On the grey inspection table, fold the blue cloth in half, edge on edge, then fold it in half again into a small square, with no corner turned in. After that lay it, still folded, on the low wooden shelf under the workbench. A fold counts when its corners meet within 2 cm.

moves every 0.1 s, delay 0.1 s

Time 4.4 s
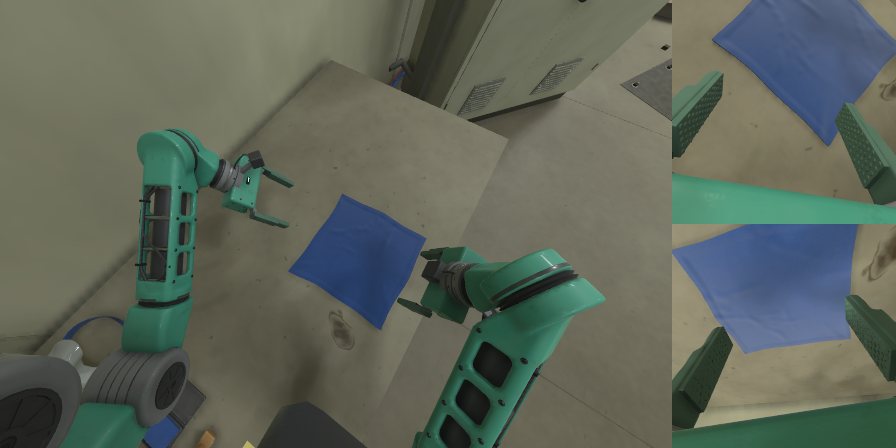C569 R543623264481596519449507414104e527603172 L470627310567574497497499400104e424604220

hold
B500495500
B500482499
B500466499
B500456498
B500455498
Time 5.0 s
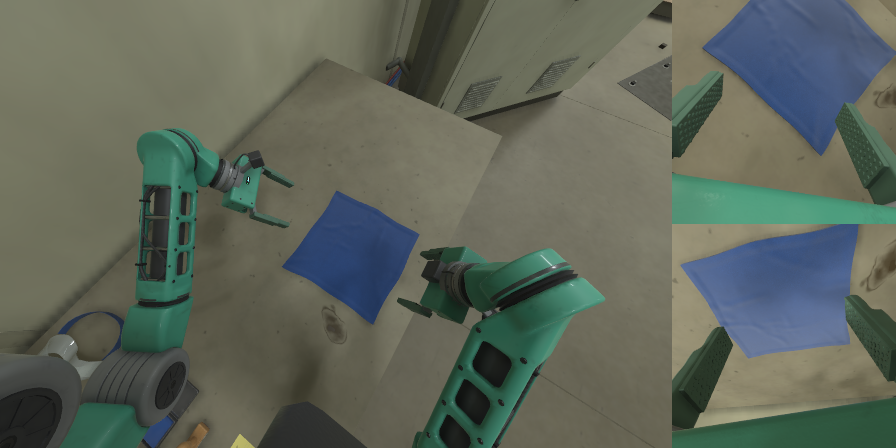C569 R543623264481596519449507414104e527603172 L470627310567574497497499400104e424604221

B500464498
B500480499
hold
hold
hold
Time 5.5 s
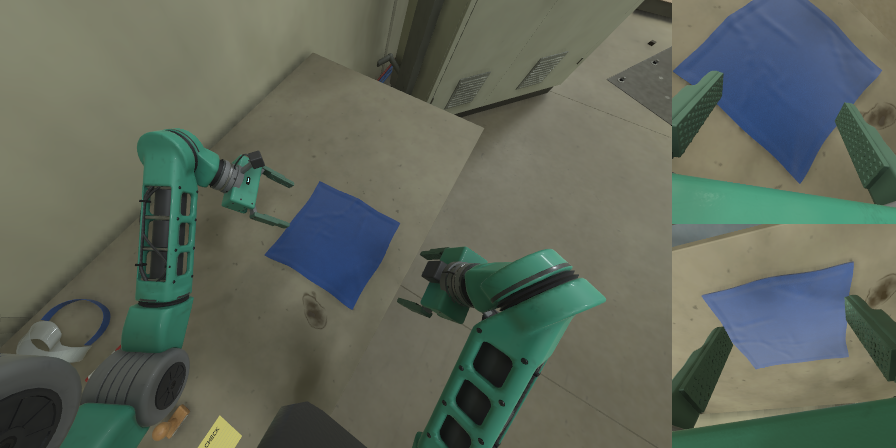C569 R543624264481596519449507414104e527603172 L470627310567574498498499400104e424604220

hold
hold
hold
R500501501500501499495 L499501500500500500495
R502505502501505497500e500500500 L497505496500499499500e500505495
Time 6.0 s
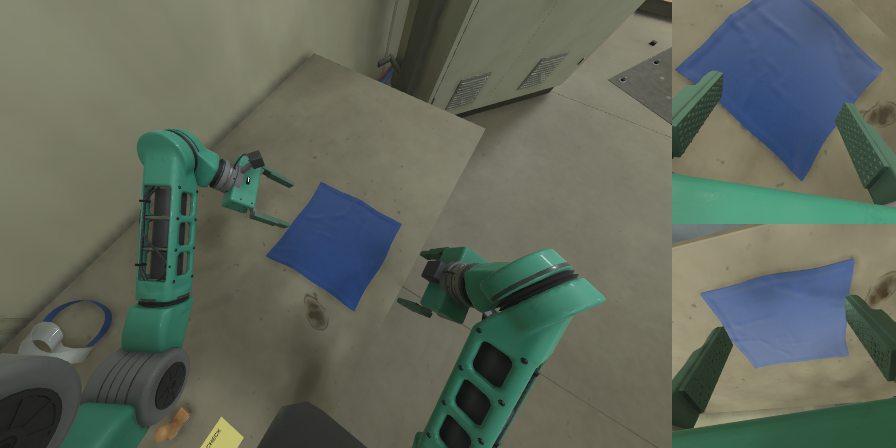C569 R543624264481596519449507414104e527603172 L470627310567574497497499400104e424604220

R505510505503510493486 L494509493500498499486
R507517507506517489500 L490515488500497498500
R509520510509522487483 L487519486501497498476
R510520513513524486500 L486523484501496498500
R510518514516524486488 L487522484500496497476
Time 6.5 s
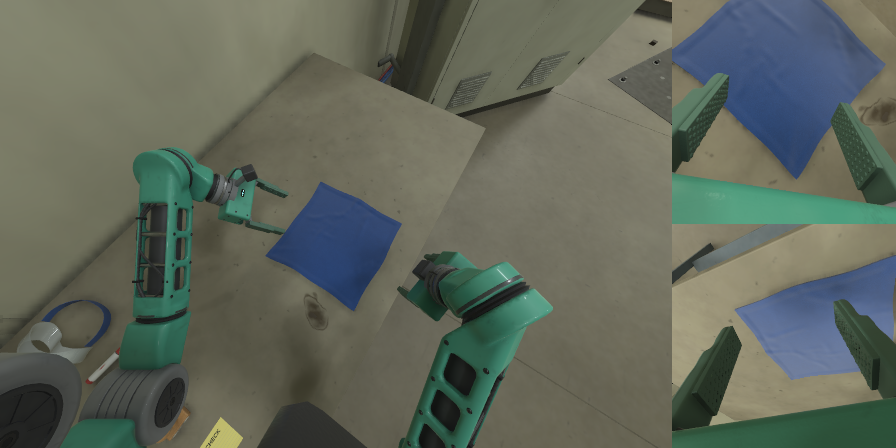C569 R546630268502596529432523431081e524609167 L466633306569572501501500400090e424606214

R509515514519522486500 L488521485500496497500
R507512514522521488487 L489521487500496497484
R504509514525518491500 L489521488501496498500
R500508514528514493486 L490521488501496498486
R495506514530510496500 L490521488500496497500
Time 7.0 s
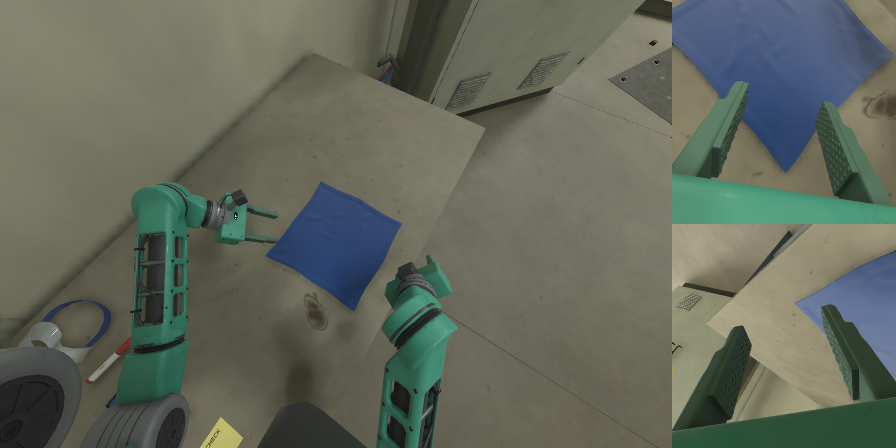C569 R549636275534577554421555472062e522619154 L460644299572569506509500400059e426607202

R491505513532506498486 L491520489500496497486
R485504512533501501500 L492519491500496497500
R482504509531497503500 L493517492501497498500
R486502504520496502500e503496476 L496511495
R494500502509498501500
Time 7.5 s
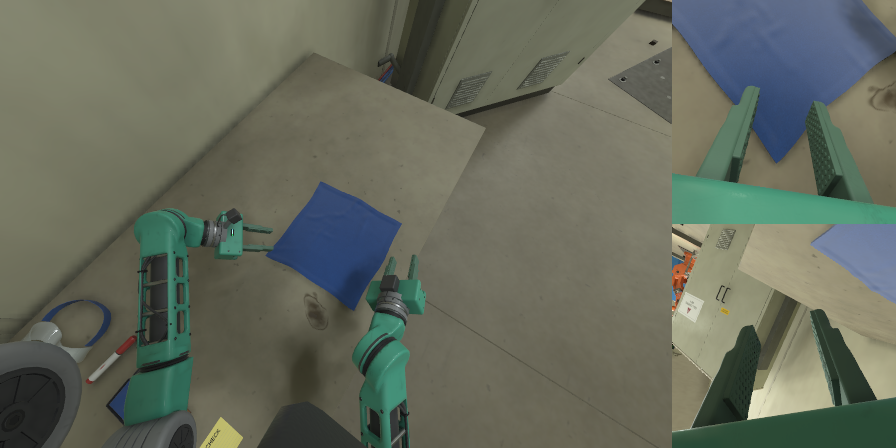C569 R543638280537542583420559506045e523623135 L456653294575565511515500401042e430609195

R499500501e501489496 Le500525500
Re500488499
R498501500502499500495e500487497 L499501499500499500494e501525500
R488500501511495503500e500491498 L497507496499498499500e504511496
R477505500520490507500 L495514495500497498500
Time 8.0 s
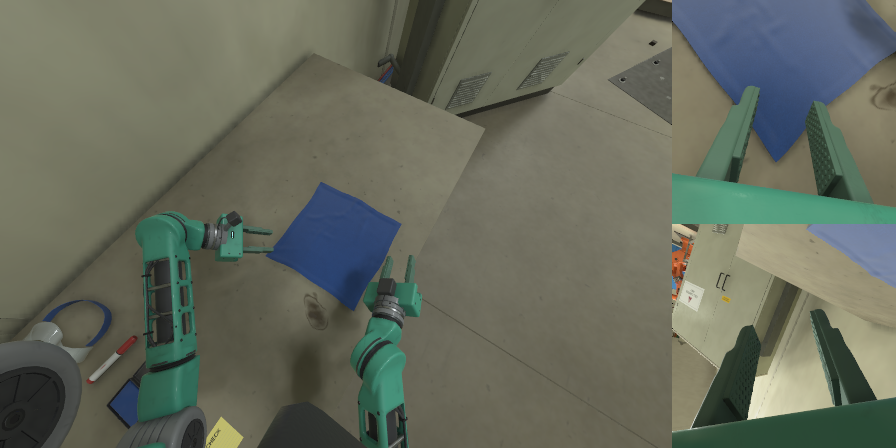C569 R541638281534534587419557509044e524617131 L456654294575565513516501401042e431617194

R466509495522484511500 L495518493500496497500
R462513491518481513500 L495519493501496497500
R470513492511484511500 L496514495501497498500
R483511494504490507500 L498508498500498499500
R491509496500494505500 L499504500500499499500
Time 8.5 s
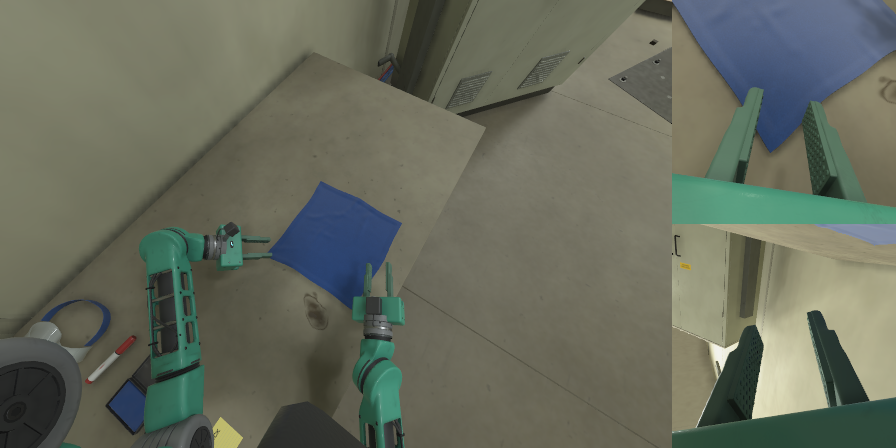C569 R527643278509516598409541502040e523617123 L454661291577562517521501402036e435616191

R492509495499495504500 L499504500500499499500
R491508495499494504500 L499504499
R490508495499494504500 L499504499500499500500
R491510495498494504500e496493500 L499504499500499500500e502500498
R491511495497494504500e496502498 L499504500
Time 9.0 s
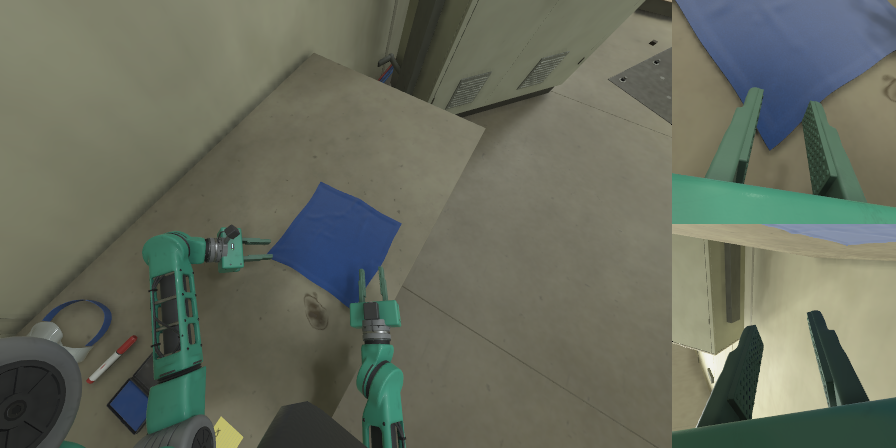C569 R523648276499517599406535493040e521610123 L453664291577561518523500403036e435618190

R490513493496494505500e496508495 L499506499500499499500e501506499
R487514490493493506500e496501495 L499504499
R487522488489493507500e495501496 L499507498500498499500e501499499
R487523488488492507500 L499507499500498499500
R486523486487492508500 L499507499501498499500
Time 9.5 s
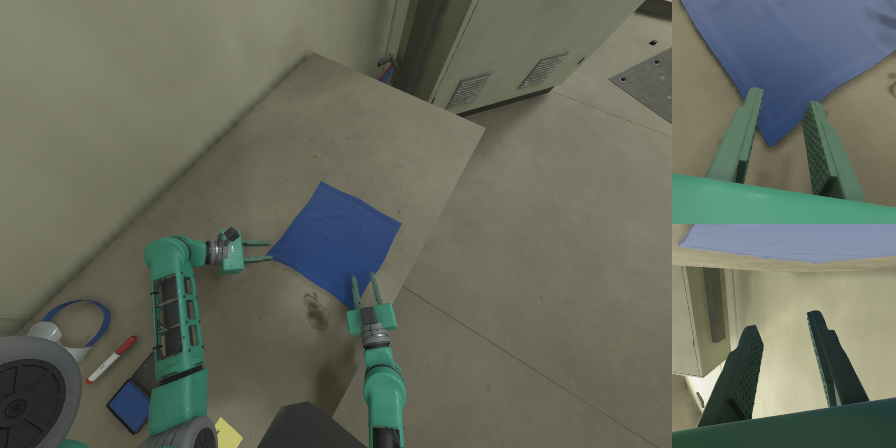C569 R517656271485528595405523478040e519610121 L453666290578560520525500403036e437617190

R484528480483492508500 L499509499501497498500
R483533472477493508500 L499511499500497498500
R487532470477495507500 L500510499500497498500
R490524475481497505500 L500506500
R494513485489499503500 L500504500
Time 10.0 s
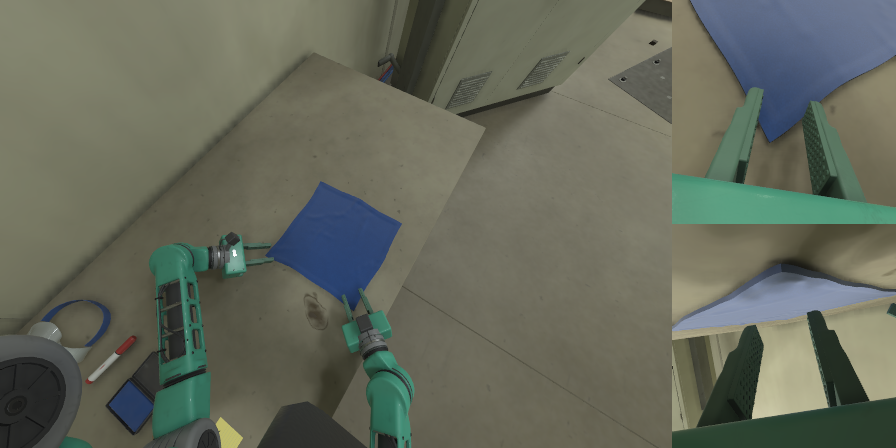C569 R511669260472552581406504465040e517609119 L453670290578557524529500404036e438617189

R497505493
hold
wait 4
R500500501
hold
hold
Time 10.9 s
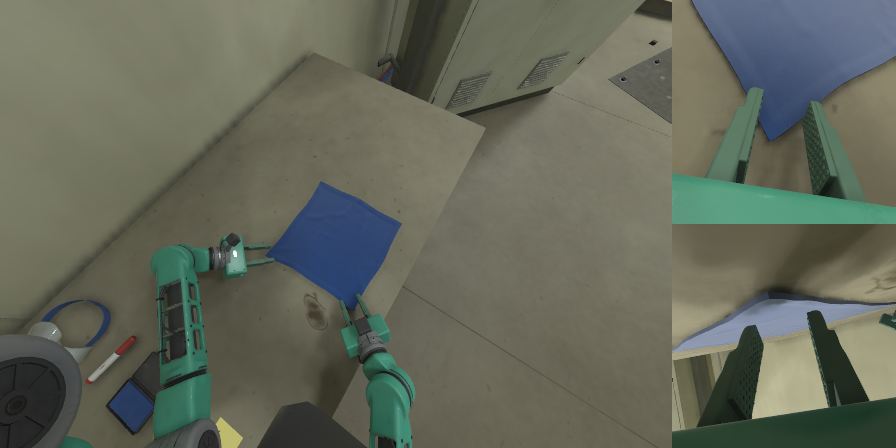C569 R510671258471557577407500464040e517609118 L453671290578557524529500404036e438617189

R500500500499500500500
hold
hold
R500501500 L500501500
R501505501 L501504500
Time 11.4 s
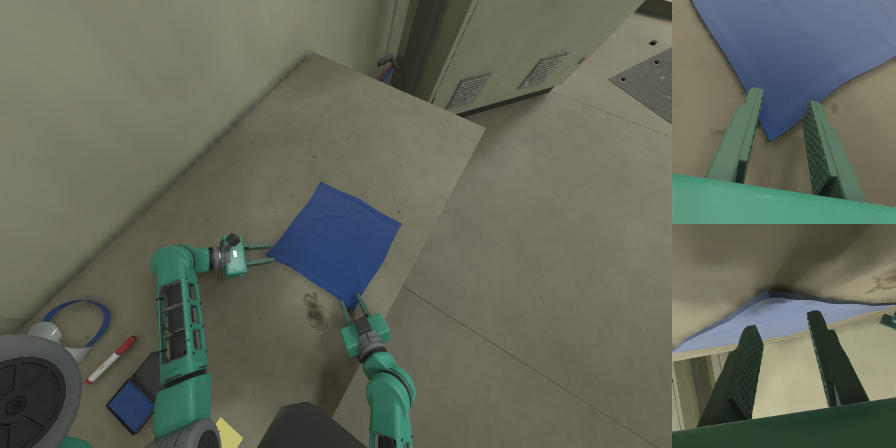C569 R510671258471558576407500464040e518609119 L453671290578557524529500404036e438617189

R502508502 L503507501
R502510502 L503509501
R501510502 L503509501
R501510501 L501509501
R500511499 L501509500
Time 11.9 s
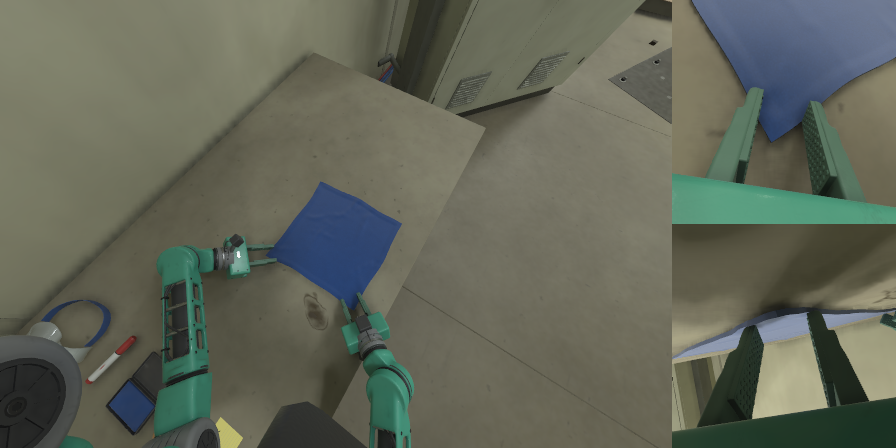C569 R510674259471557577407500464039e517611121 L454674291578557524529500404035e437617189

R500512497 L500509499
R499511496
R499509496 L501506497
R499508496 L501505497
R499507496 L501504497
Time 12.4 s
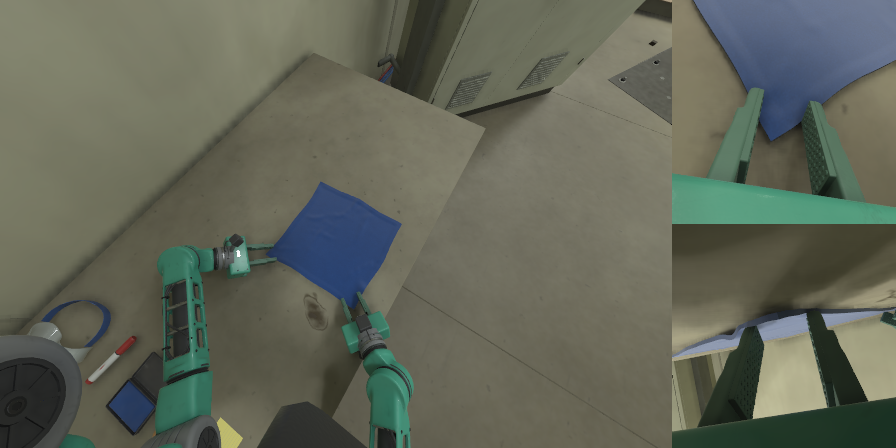C569 R510674259471556577407500464039e517611120 L454674291579556524529501404035e437618189

R499506496 L501503497
R498505497 L502503496
R497505497 L503503496
R496505498 L504503495
R496505499499499500490 L503503495499500500490
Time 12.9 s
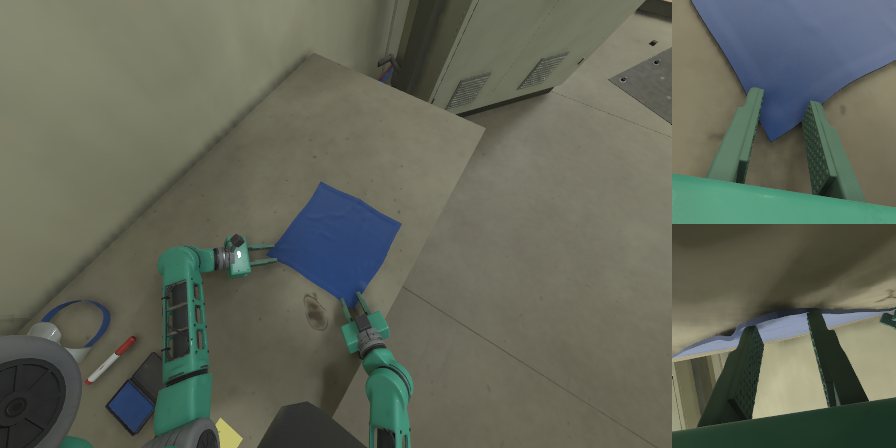C569 R510674259471557577407500464039e518611120 L454674291578557524529501404035e437617189

R497505498499499500490 L502503496499500500490
R498505498499500500490 L501503497499500500490
hold
R499506497 L501504498499500501490
R499506497499500500490 L500503499500500501490
